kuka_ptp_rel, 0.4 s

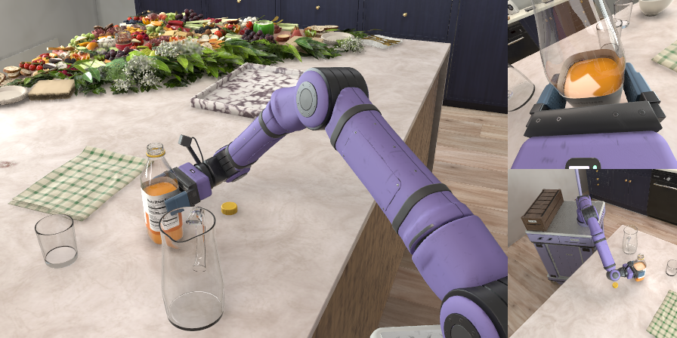R joints 68 64 11 72 74 81 46, 746 -640 105, 84 52 -14, 53 -85 0, 88. Camera 569 497 792, -2 -88 -48, -100 4 -2

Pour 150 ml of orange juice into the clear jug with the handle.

PTP_REL {A1 0.02, A2 0.12, A3 0.04, A4 -0.13, A5 0.01, A6 0.02, A7 -0.19}
GRIP(82.0)
